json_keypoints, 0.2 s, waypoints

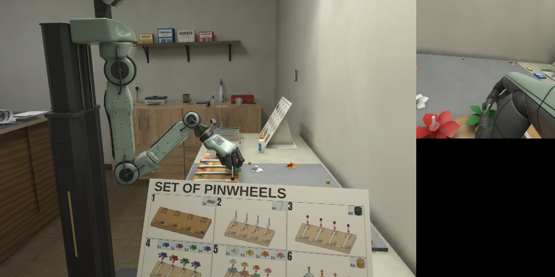R 510 41 70, 27 21 -94, 74 -67 6, 7, tips 22 37 128, 25 72 130, 8 54 76, -14 52 68. Base. Camera 476 -1281 498, -5 97 -22, 100 5 -2
{"arm": {"points": [477.3, 15.0, 182.2, 500.2, 49.6, 68.8, 520.2, 31.6, 70.6], "thumb": [22.4, 37.0, 127.9], "index": [24.7, 71.7, 130.1], "middle": [7.9, 54.3, 75.8], "ring": [-13.5, 52.0, 67.7]}, "base": [0.0, 0.0, 0.000]}

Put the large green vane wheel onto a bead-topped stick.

{"arm": {"points": [475.8, 13.3, 197.4, 495.5, 49.6, 83.5, 520.7, 26.5, 85.6], "thumb": [22.4, 33.0, 128.9], "index": [23.6, 79.2, 129.7], "middle": [7.9, 52.3, 84.8], "ring": [-13.5, 49.0, 75.7]}, "base": [0.2, 0.0, 0.000]}
